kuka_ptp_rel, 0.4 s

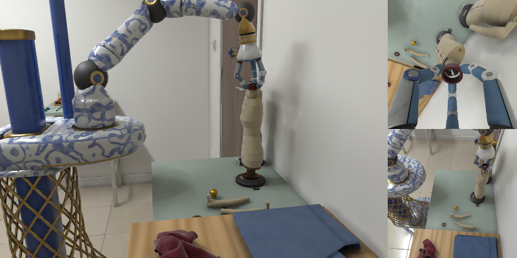R joints -32 44 -57 74 41 73 -25, 632 0 388, 16 1 -99, 99 1 16, 37, tips 0 -27 146, 23 13 146, -23 13 146. Torso joints 591. Base. Camera 260 -1120 533, 13 96 -26, 99 -14 -2

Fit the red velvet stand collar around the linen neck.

PTP_REL {A1 0.49, A2 0.51, A3 0.34, A4 -0.56, A5 0.22, A6 -0.04, A7 0.04}
GRIP(22.3)
